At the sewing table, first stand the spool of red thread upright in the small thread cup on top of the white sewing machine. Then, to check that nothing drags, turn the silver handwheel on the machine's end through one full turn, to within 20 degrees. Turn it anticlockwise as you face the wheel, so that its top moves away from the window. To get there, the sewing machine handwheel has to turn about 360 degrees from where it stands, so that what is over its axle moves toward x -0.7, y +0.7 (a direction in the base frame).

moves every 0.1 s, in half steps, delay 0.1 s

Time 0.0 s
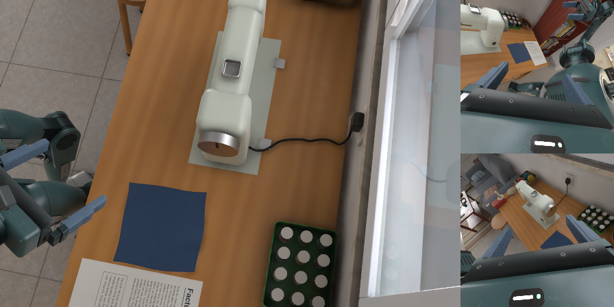C571 R440657297553555564573510432110e384688228 L396657400537548420430458442110e343693470

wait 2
R504498499
R510498500496502499500
R516496498494506499500
R522494499494506499500
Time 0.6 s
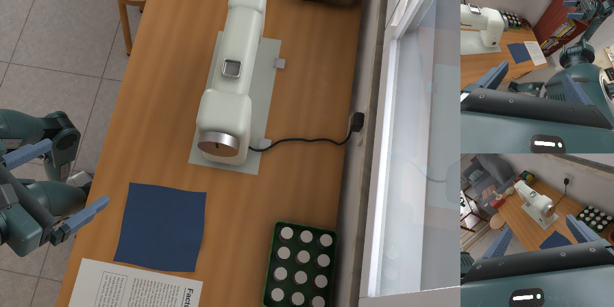C571 R442656297554557562571508430110e385686227 L396657400537548420430457442110e343693470

R531492499492508500500
R537490500489510498500e521464495
R543488500489510498500e524460496
R548488503489510496500e533458501
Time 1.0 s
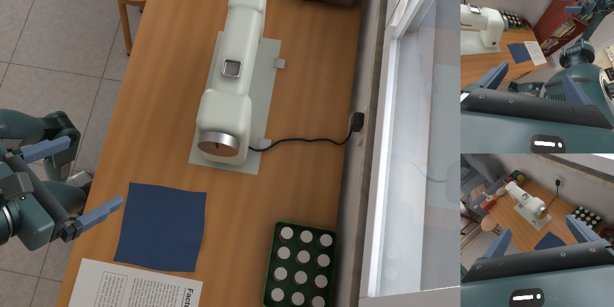C571 R450654297558561554567502426110e391678227 L396657400537548420430457442110e343693470

R553488508489510496500e542458503
R558488511489510496500e549458507 Le502500500
R565490516489510496500e554462510
R571494521491512496500e559466515
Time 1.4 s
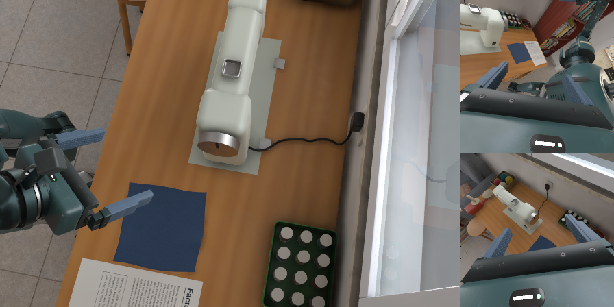C571 R466652300564564543560493420110e402669228 L396657400537548420430458442110e343693470

R571498524493512496500e562472520
R574502528495510495500e563478524
R578510533497510497500e566488528
R580520535500510498500e567500532
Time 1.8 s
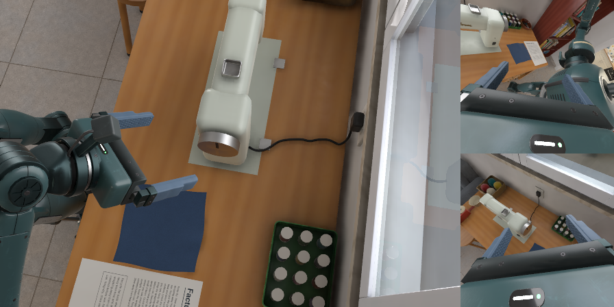C571 R480652306568564536554490416110e416664234 L396657400537548420430458442110e343693470

R580530535500512500500e565512534
R578540533502514500500e562520537
R577550531504514501500e556532536
R574560526507516503500e549540536
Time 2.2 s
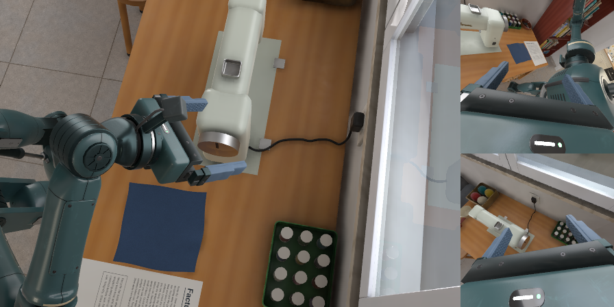C571 R498661314571564530545492411110e431669242 L396657400537548420430458442110e343693470

R570574519508518506500e541552534 Le500502500
R564584512508518506500e532562533
R560600502508522508500e524568531
R552606492507524511500e512570524
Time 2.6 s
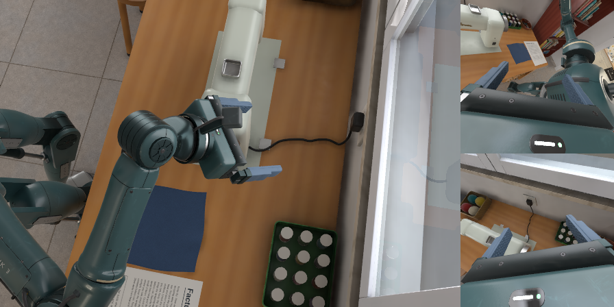C571 R513680316571567524532500405110e438682249 L396657400537548420430458442110e343693470

R541608484505524511500e506570525
R531612476502526510500e496568519
R523614468500526510500e487566515
R514612464501526512500e480564513
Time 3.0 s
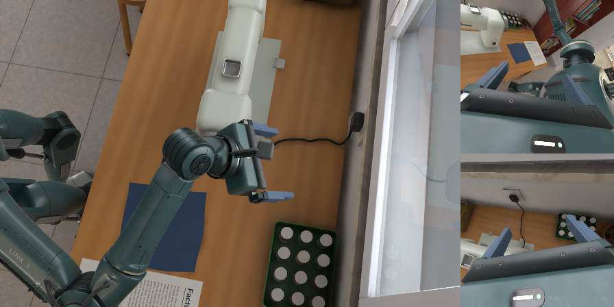C571 R521705311568572512512504401110e438697254 L396657400537548420430457442110e343693470

R507608459501524512500e478558509
R498600455498522511500e475552506
R491592455496522509500e472546504
R490582457496520507500e472538504
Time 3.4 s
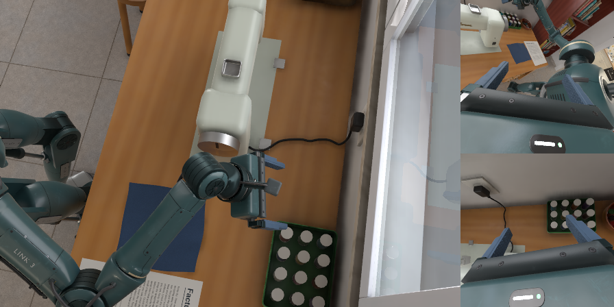C571 R521728301562578499494504400110e432709255 L396657400537548420430457442110e343693470

R487572460496518507500e474534504
R486560466497514507500e478526501
R487546472497512505500e482520500
R491532479497508503500e488514501
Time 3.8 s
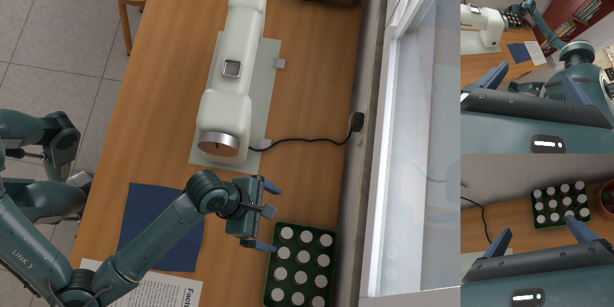C571 R518742293558581490482501402110e427715255 L396657400537548420430457442110e343693470

R493518487499504502500
R497506495
hold
hold
R505514503500500500460
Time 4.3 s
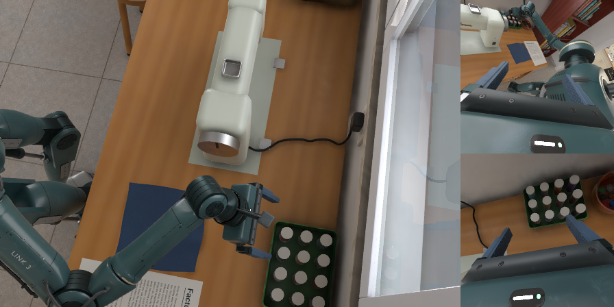C571 R517744291557581489480500402110e426716255 L396657400537548420430457442110e343693470

R509528504500500500460
R511532504500500500460
R511532504500500500460
R511532504500500500460
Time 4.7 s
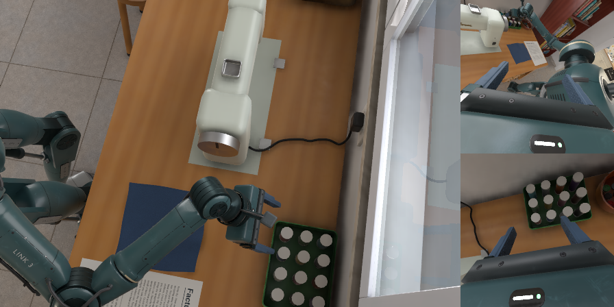C571 R519750292557582489480500402081e426718258 L396657400537548420430457442110e343693470

R511532504500500500460e506500507
R511532504500500500468e508492500
R511532504e507496503
R511532504
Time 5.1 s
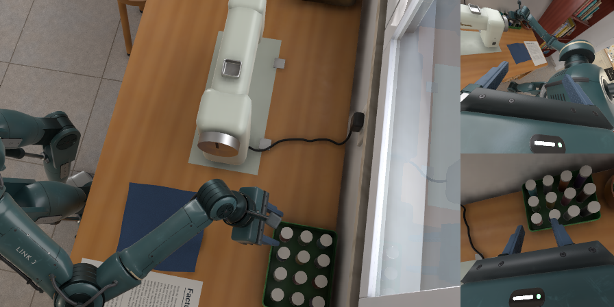C571 R521757293557582489480500402045e427718259 L396657400537548420430458442110e343693470

R511532504
R515532501
R520530497
R521528495
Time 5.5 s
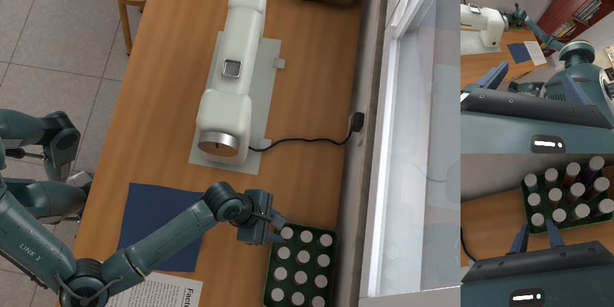C571 R525765293557582489480500402036e429720262 L396657400537548420430458442110e343693470

R519526495
R514522497
R510514498500500500486e507496504
R504508499500498500500e505492497
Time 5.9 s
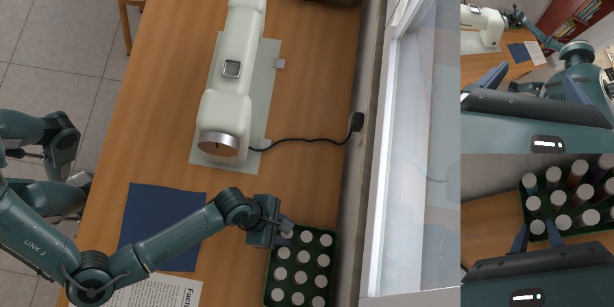C571 R528770292556582489480500402036e430721265 L396657400537548420430458442110e343693470

hold
R500500500500498500500
hold
R500500500500500500493
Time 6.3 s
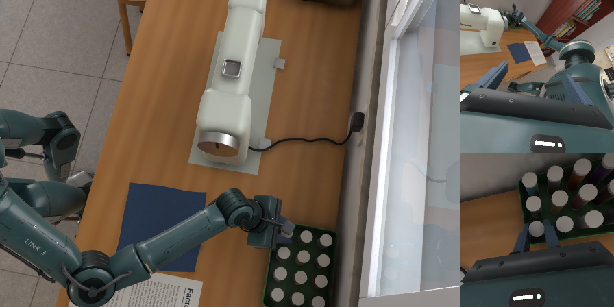C571 R529770292557582490482500402027e431720264 L396657400537548420430458442110e343693470

R500500500500500500504
R500498500
R500486500
R500470500
R498444500500498500500
